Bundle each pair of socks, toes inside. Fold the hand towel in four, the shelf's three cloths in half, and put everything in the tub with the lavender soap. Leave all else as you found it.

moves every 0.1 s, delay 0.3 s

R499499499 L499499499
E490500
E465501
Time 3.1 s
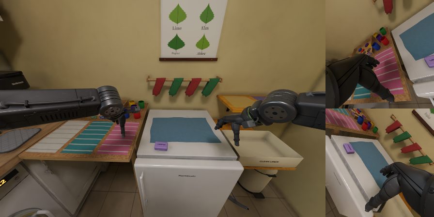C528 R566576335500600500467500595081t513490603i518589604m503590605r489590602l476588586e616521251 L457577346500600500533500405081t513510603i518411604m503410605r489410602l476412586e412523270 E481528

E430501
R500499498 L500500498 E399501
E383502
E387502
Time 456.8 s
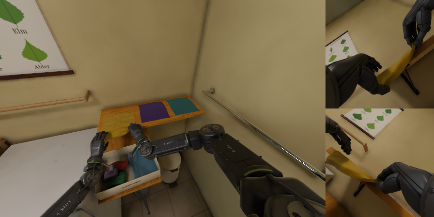C536 R454622364454559566467419548000t514542601i518550605m503547604r490544603l476546592e553587321 L422624351492538592503593462048t512491604i518430605m503430605r489430602l477427592e403614232 E480535

L501474507486501499500t500499500i500502500m500502500r500501500l500502500
R500500500 L497480517485501499500t500496500i500505500m500505500r500504500l500505500
L494485527485501499500t500496500i500505500m500505500r500505500l500504500
L492488535484500498500t500496500i500505500m500507500r500505500l500505500
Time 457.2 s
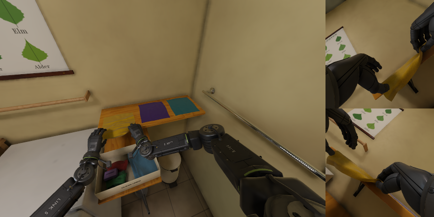C536 R454622364454558567467419548000t514542601i518550605m503547604r490544603l476546592e553587321 L422616351492550586505587450041t512486604i517433605m503432605r489435602l477433592e398609232 E480535

L490493545485500499500t500496500i500506500m500505500r500505500l500505500
L489497555487500499500t500496500i500506500m500505500r500504500l500505500e508466555
L489501562488500499500t500496500i500506500m500505500r500504500l500505500e518466559
L489503564489500499500t500496500i500506500m500505500r500504500l500505500e527466561
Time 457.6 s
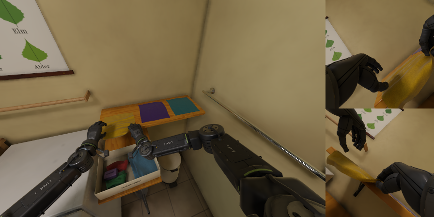C536 R454622364454559567467419548000t514542601i518550605m503547604r490544603l476546592e553587321 L420612358493562578505578438032t513483604i517438605m503438605r489439602l477437592e394601241 E480535

L492505551492500499500t500496500m500505500r500504500l500504500e528473550
L495507534495499499500i500501500m500501500
L497512518t500493498i500504499m500502499
L499516509t500499500i500501500m500501500
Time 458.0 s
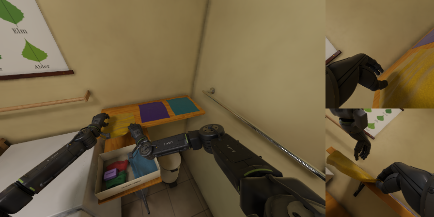C536 R454622364454559567467419548000t514542601i518550605m503547604r490544603l476546592e553587320 L416613378495574568506568427021t513478605i517445606m503444605r489444602l477443592e398590259 E480535

L500514504499500500500t500496499i500503499m500502499
Lt501489497i500506498m500503499
Lt500500501i500499500m500500501
R501499499 Lm500499501
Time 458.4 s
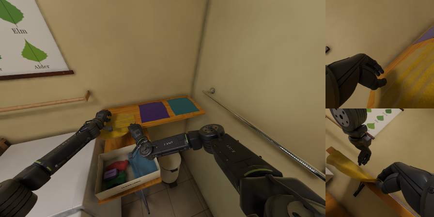C536 R454622364454559567467419548000t514542601i518550605m503547604r489545603l476546592e553587320 L415616387495576564507564424013t513473604i517449605m503447605r490447602l477445592e405587268 E480535

Lt499507502
hold
Lt500506501
L500500500t500507501
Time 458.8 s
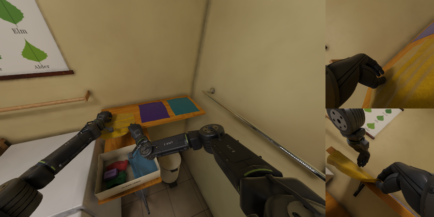C536 R454622364454559567467419548000t514542601i518550605m503547604r489545603l476546592e553587320 L415618388495577564507564423008t513469604i517449605m503448605r490447602l477445592e406587269 E480535

L498500503
L497500507t499508501
L496500510t499508502
L496500512
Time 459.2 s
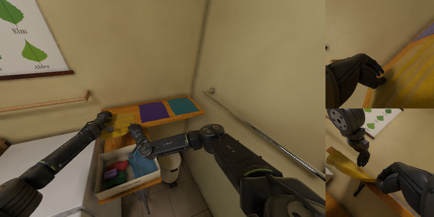C536 R454622364454559567467419548000t514542601i518550605m503547604r490544603l476546592e553587320 L415618388495577564507564423010t513470604i517448605m503447606r490447602l477445592e406587269 E480535

L495501513t499508502
L495502513
L495501512
L496501510t498508501
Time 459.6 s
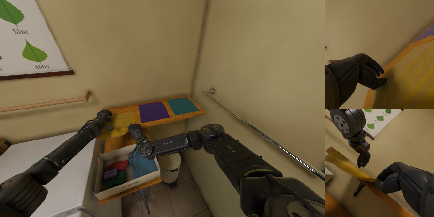C536 R454622364454558567467419548000t514542601i518550605m503547604r490544603l476546592e553588321 L413618391495577564507564423013t513473604i517448605m503447606r490447602l477445592e409586272 E480535

Lt498509501
Rm500496498 Lt497509502
Lt497509502
hold
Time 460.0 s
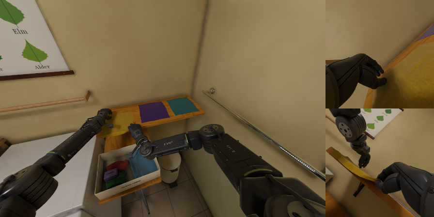C536 R454622364454558567467419548000t514542601i518550605m503547604r490544603l476546592e553588321 L412618395495577564507564423012t514473604i517448605m503447606r490447602l477445592e414584276 E480535

L499502500
hold
Lt497509501
hold
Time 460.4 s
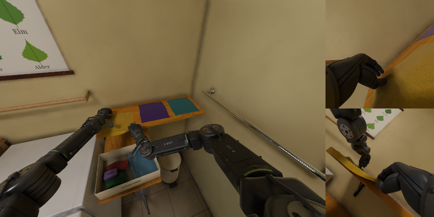C536 R454622364454558567467419548000t514542601i518550605m503547604r490544603l476546592e553588321 L412618396495577564507564423013t513473604i517448605m503447606r490447602l477445592e415583277 E480535

L499502501502500501500t496509501
L498502503
L497502504503500501500
L497502505503499500500
L498503503t497509502
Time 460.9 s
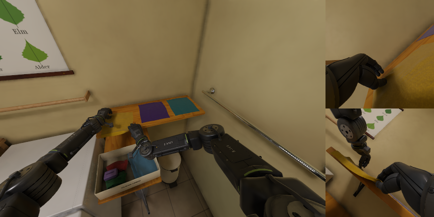C536 R454622364454558567467419548000t514542601i518550605m503547604r490544603l476546592e553588321 L412618396495577564507564423014t513474604i517448605m503447606r490447602l477445592e416583278 E480535

hold
hold
Ri499487495
Rm501496498 Lt498510501
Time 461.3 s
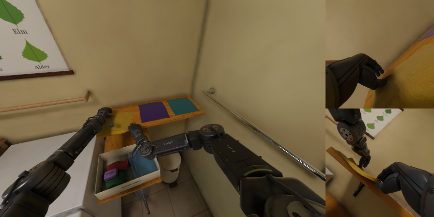C536 R454622364454558567467419548000t514542601i518550605m503547604r490544603l476546592e553588321 L411617398495575566507566426014t512474604i517448605m503447606r490447602l477445592e421584280 E480535

hold
L499498499t498512501i500499500r500499500l500499500
L499488497
L500480494t499514501i500497500m500497500r500497500l500497500
L501479488t499511500l500498500
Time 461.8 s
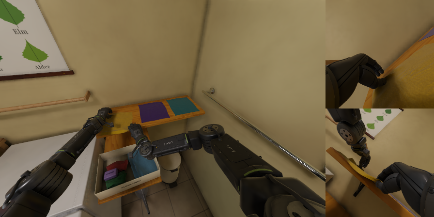C536 R454622365454558567467419548000t514542601i518550605m503547604r490544603l476546592e553588321 L411618399495575566507567426013t512473604i517448605m503447606r490447602l477445592e421585280 E480535

Rt501506497i499490497m500497499r500498499 L504482480501501500500t501500499i500496500m500496500r500496500l500496500
Rt500502499i500492497m500499499 L506487470502501500500t502495499i500496500m500497500r500497500
Rt501504499m500498499 L509491460t502496499i500495500m500495499r500495500l500495500e462510465
Rt501505498i500491497 L510493450t501499500i500496500m500496500r500496500l500496500e460511459
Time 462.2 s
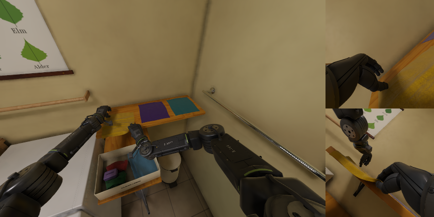C536 R454622364454559566467419548000t513542601i518550605m504547604r490544603l476546592e553587320 L411613397494575566507567426028t511486605i517445605m503445605r489445602l477443592e415583276 E480535

Rt500501500i499494498m500499500 L511494444501500500500t500502500i500496500m500495500r500495500l500495500e462510456
Rt500498501i499496499 L512496442502500500500t500504500i500496500m500496500r500496500l500496500e467511455
L511498443i500496500m500496500r500496500l500496500
L510500446502501500500t500504500i500496500m500496500r500496500l500496500
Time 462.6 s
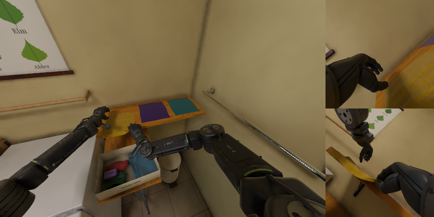C536 R454622364454559566467419548000t514542601i518549605m503547604r489543602l476546592e553587320 L414609383494573568507568427030t513482604i517440605m503440605r489439602l477437592e398587261 E480535

L509505450502501500500t500503500i500497500
Ri500496499 L508512455503501500500t500504500i500496500m500496500r500497500l500497500
Rt500501500 L506518463503500500500r500497500l500497500
Rt501503499 L503522475l500498500
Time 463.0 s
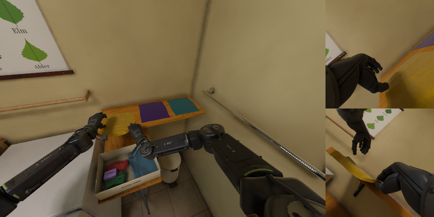C536 R454621364454559566467419548000t513539602i518549605m503547605r489543602l476546592e553587321 L417608367494572569507569428038t512486604i518436605m503435605r489435602l477433592e391589250 E480535

Rt501504498i499495498l500499500 L500524488
Rt501506498i499494498m500498499 L498527500e508513498
L497525505
Rt501502500i500496499m500499500 L499517504
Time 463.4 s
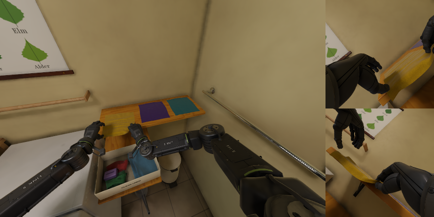C536 R454621364454559567467419548000t513539602i518548605m503547605r489543602l476546592e553587321 L419613354494570571507571430045t512489604i518432605m503432605r489431602l477429592e389595239 E480535

hold
hold
Rl501499500
hold
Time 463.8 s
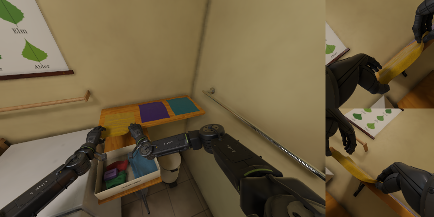C536 R454622364454559567467419548000t513539602i518548605m503547605r489543602l476545592e553587321 L418622354494570571507572430045t512489604i518432605m503431605r489431602l477429592e391599238 E480535

L501499500501500501500
L502502499505500501500
L503505497510500501500
L504508496514500501500
L504508496516500501500
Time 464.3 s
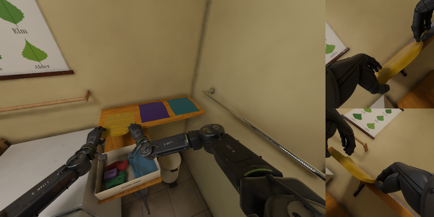C536 R454622364454559567467419548000t513539603i518548606m503547605r489543602l477544592e553587321 L418622355494569572506572431045t512489604i518432605m503431605r489431602l477429592e392599238 E480535

L504507497517500502500e532535490
L503506499517499502500i500501500m500501500r500501500l500501500e530529494
L503505502517499502500
L503504506517499502500t500499500i500502500m500502500r500502500
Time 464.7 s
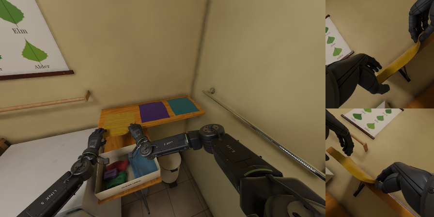C536 R454622364454559567467419548000t513539603i518548606m503547605r489543602l477544592e553587321 L419624354493558582505582443045t512489604i518432605m503431605r489431602l477429592e398608235 E480535

L502500510517500502500t500495500i500502500m500501500l500501500
L501497513517501502500t500499500i500501500
L500495511513501501500
Lt500501500
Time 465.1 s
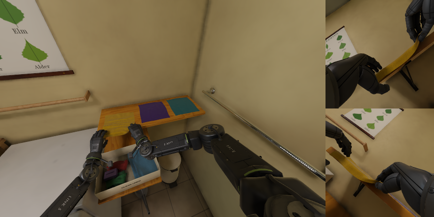C536 R454622364454559567467419548000t513539603i518548606m503547605r489543602l477544592e553587321 L419625356491538592504592462043t512488604i518433605m503433605r489432602l477430592e407616236 E480535

hold
hold
hold
L502498495t500498500i500501500r500501500l500501500
